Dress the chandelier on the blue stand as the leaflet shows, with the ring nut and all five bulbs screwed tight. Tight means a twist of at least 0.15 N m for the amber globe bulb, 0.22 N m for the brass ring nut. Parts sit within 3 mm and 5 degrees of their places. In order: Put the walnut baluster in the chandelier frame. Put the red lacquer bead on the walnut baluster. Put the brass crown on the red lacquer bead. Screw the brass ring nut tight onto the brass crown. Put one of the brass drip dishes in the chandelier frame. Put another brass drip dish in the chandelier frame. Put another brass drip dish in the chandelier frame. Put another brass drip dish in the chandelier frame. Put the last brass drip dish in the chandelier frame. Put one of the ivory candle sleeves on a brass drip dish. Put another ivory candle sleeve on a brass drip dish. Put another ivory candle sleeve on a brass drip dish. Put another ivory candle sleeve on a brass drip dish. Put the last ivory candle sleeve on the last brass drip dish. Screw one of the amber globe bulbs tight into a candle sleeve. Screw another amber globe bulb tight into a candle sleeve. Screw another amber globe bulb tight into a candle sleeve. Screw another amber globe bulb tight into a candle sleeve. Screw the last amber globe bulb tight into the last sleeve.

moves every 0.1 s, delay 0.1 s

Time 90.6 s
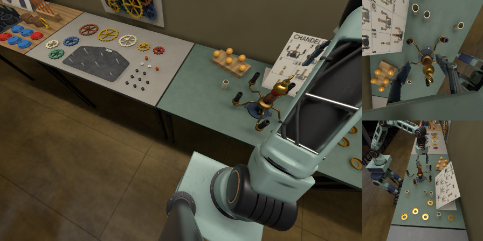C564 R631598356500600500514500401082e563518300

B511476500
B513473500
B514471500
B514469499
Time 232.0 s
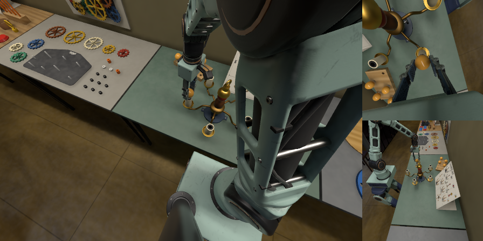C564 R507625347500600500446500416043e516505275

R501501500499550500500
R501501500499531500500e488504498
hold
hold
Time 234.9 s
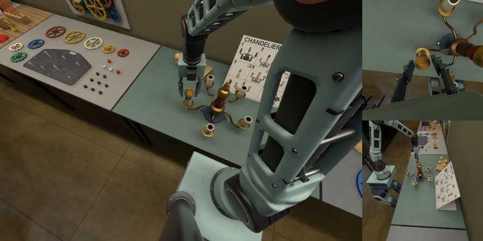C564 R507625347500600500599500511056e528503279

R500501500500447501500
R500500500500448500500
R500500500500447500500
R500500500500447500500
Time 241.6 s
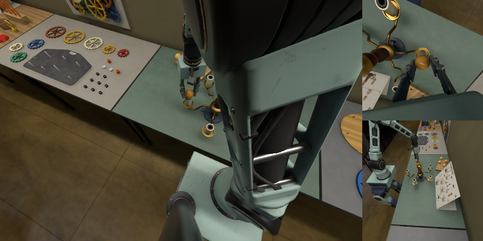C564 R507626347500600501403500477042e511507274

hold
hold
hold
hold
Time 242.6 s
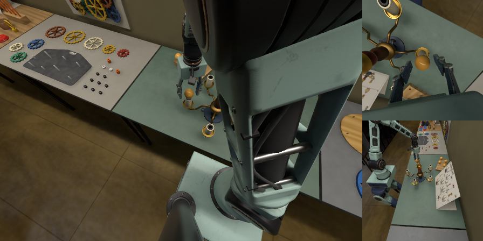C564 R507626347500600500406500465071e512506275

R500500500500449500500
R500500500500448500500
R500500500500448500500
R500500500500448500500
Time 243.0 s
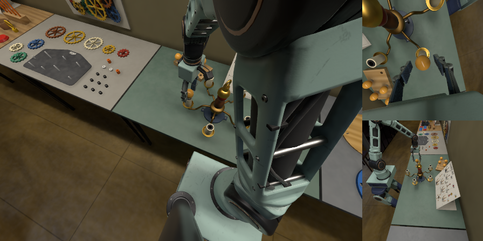C564 R507627347500600500458500409071e517505276

R500500500500448501500
R500500500500449501500
R500500500500449500500
R500500500500449500500
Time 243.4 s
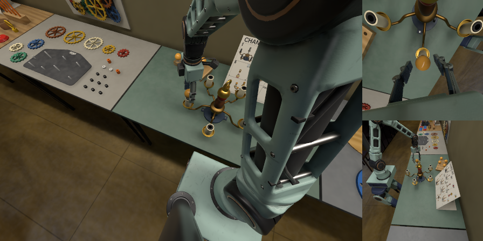C564 R507627347500600500535500406071e522504278

R500500500500448500500
R500500500500448501500
R500500500500448501500
R500500500500448500500e505500501
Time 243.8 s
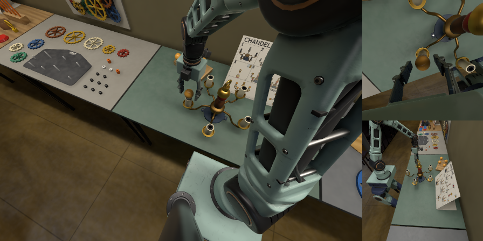C564 R507627347500600500591500458071e525504279

R500500500500448500500
R499500500500448500500
R500500500500450500500
R500500500500459500500
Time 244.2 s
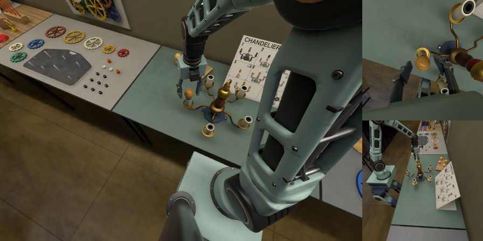C564 R507626347500600500594500535071e528504280

R500499500500470500500
R501492500500482500500
R501483501500491501500
R504472505500493501500
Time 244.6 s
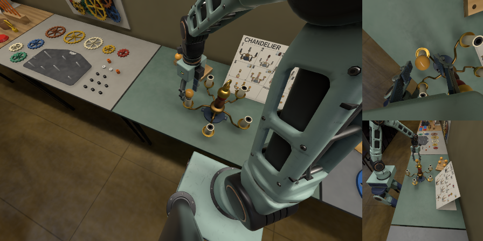C564 R507625347500600500568500574071e531503280

R509466511500491500500
R519472521500489500500
R527483531500488500500
R532493536499488500500
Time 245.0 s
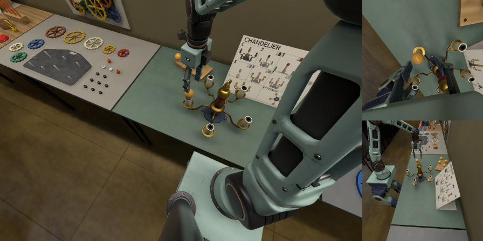C564 R511612352500600501557500583071e534502277

R534497538500488500500
R533499537500488500500
R531500535500488500500e506514526
R526506530501490500500
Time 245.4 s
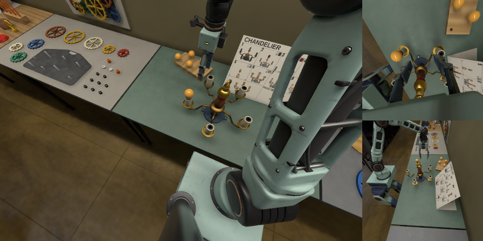C564 R523610366499600500543501590071e537507288

R519512522501492500500
R510514511501494499500
R503513504501496499500
R500507500
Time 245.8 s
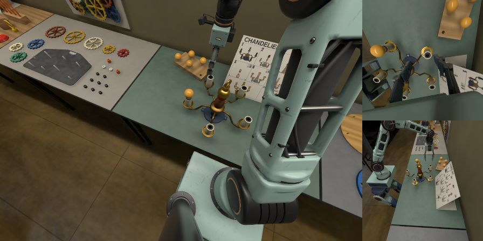C564 R533614378499600499528501596071e539512297

hold
R500500500
hold
hold
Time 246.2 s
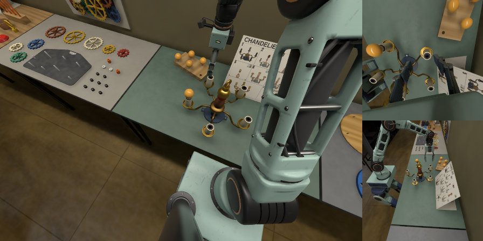C564 R534616378500600500527500596071e539512297

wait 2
B500503500
B500508500
B501512500
R499500500500499500500 B501516500
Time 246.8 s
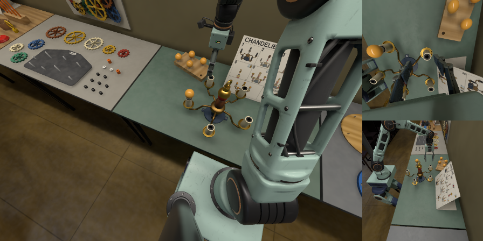C564 R533616378500600500527500596071e539512297

B501519500
B501523500
B502525500
B502528500
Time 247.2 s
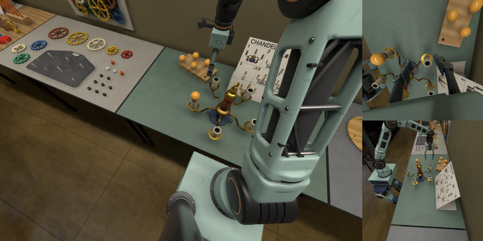C564 R533616378500600500526500597071e540512297

B502531500
B502534500
B502535500
B502536500
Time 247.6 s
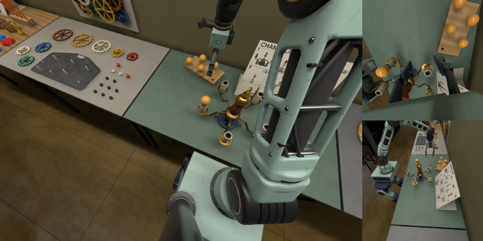C564 R533616378500600500526500597071e538512298

B502537500
B502538500
B502538500
B502538500
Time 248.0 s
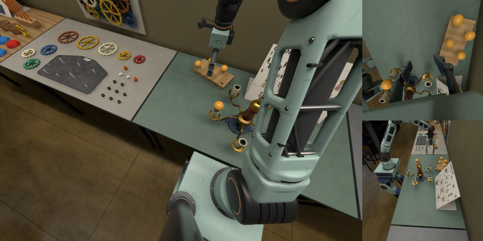C564 R533616378500600500526500597071e540512297

B502538500
B503536500
B503535499
B502533499
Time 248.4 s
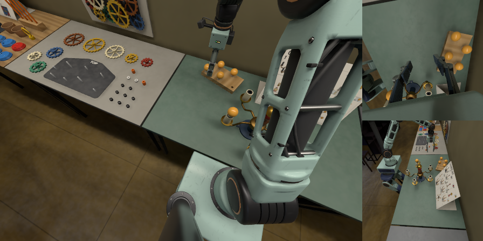C564 R533616378500600500526500597071e540512297

B501531500
R500500500 B501528501
B502525500
B502522500
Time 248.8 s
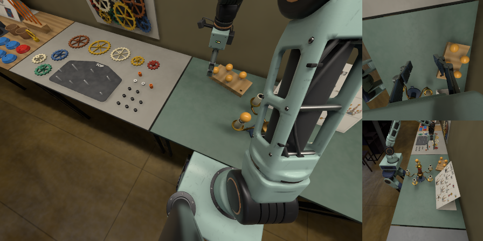C564 R534616378500600500526500597071e540512297

B501519500
B501515500
B501511500
B500507500
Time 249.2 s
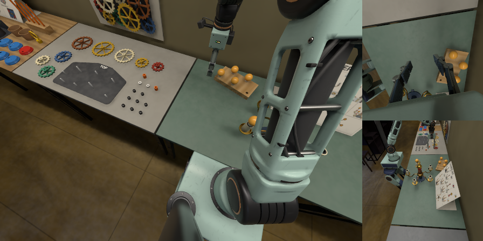C564 R534616378500600500526500597071e540512297

hold
hold
hold
hold
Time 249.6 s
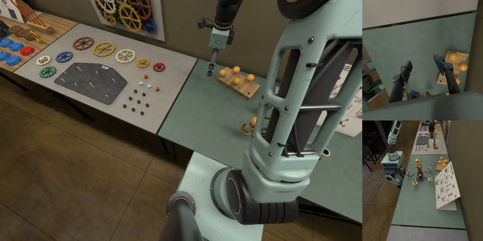C564 R533616378500600500526500597071e539512297

hold
R506503506500497500500
R512507513500494500500
R521513522500490500500
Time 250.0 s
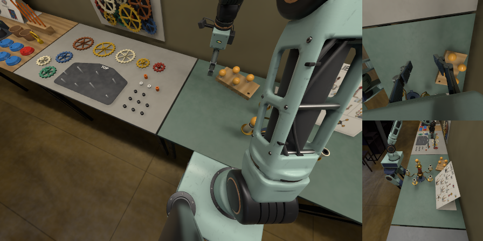C564 R535617380500600500523500597071e540513298

R527517529500487500500
R532519534500484500500
R532519535501483500500
R533520535501483500500
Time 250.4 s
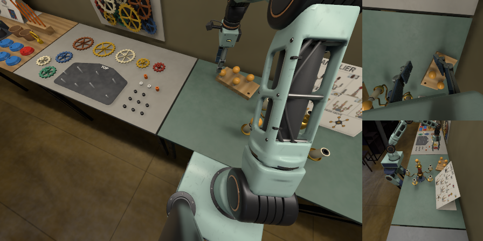C564 R547624393500600499502501600071e545522309

R532520535501484500500
R526522529501486500500
R519524521501488500500
R510520511501491500500
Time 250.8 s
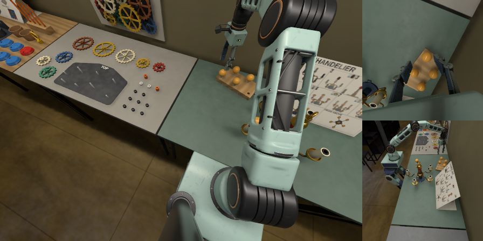C564 R559633407500600499479501598071e553539321

R503515505502494500500
R500508501
hold
hold
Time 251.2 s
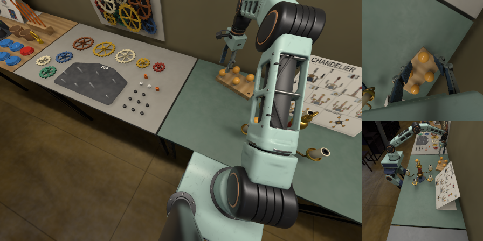C564 R560639409500600500472500596071e555545324

hold
hold
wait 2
R502508501
R503518502
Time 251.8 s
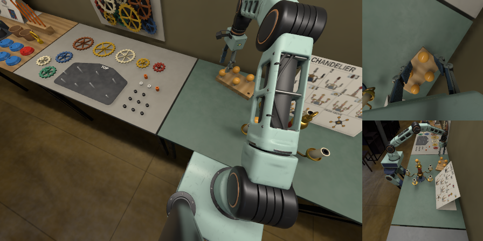C564 R560639409500600500472500596071e555544324

R503527503499500500500
R501530502
R500526501
R500517500
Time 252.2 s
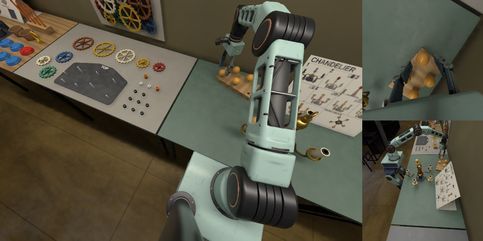C564 R561649409500600499472501596071e556551327

R501508500
hold
R500500500
R500500500500500500468
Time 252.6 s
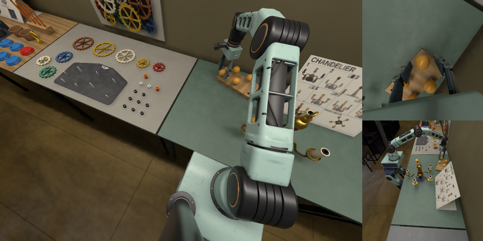C564 R562654410500600499472500596071e556553328

hold
hold
hold
hold
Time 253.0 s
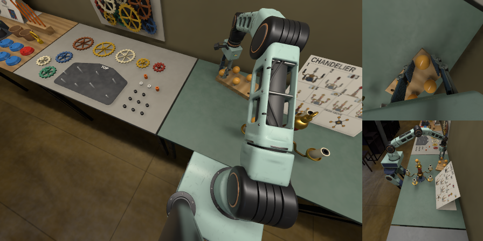C564 R562654410500600499472500596048e556553328

hold
hold
R500500500500500500494
hold
hold
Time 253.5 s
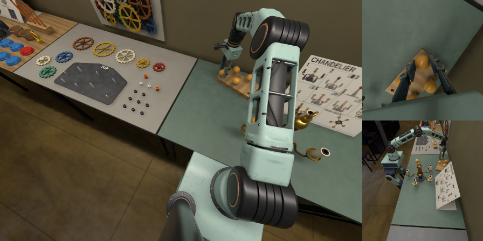C564 R562654410500600499472500596043e556553328

hold
hold
R500491500500499500500
R500480499500497500500
R502466497500494500500
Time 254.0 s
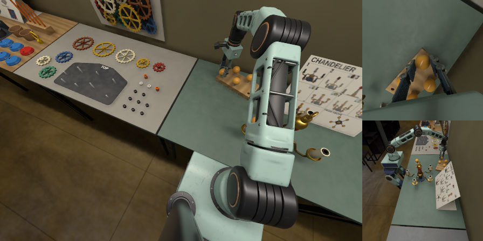C564 R562651410500600500471500596043e556552327

R505458493500492500500
R511458481500492500500
R518465469500491500500e507459473
R525475461500491500500e510459469
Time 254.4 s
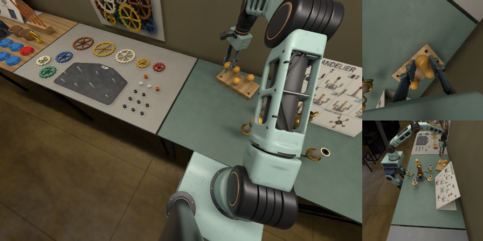C564 R565635404500600500460500592043e558541321

R528482457499491501500e513464468
R528486455499491501500
R528486456499491500500
R528486456499491500500
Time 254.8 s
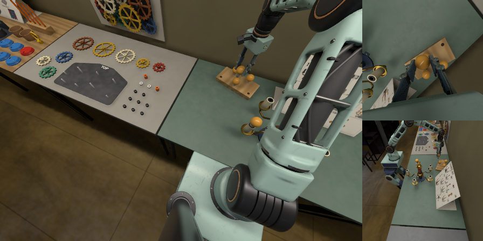C564 R577627386500600501448499585043e563524307

R528486455499491500500
R528486456499491500500
R528486456499491500500
R528486457499491500500
